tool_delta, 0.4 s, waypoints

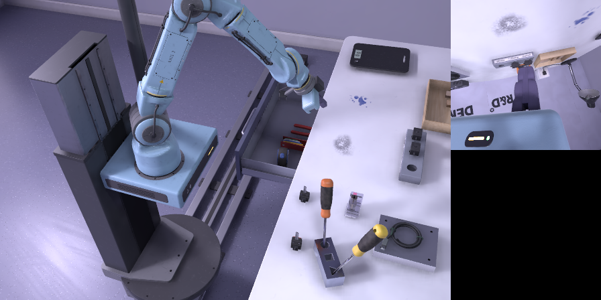R 241 911 1119, 61 79 5, 8 -12 99, 0. Base. Camera 1253, -5 70 71, 100 7 0

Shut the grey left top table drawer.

R552638483483507521500
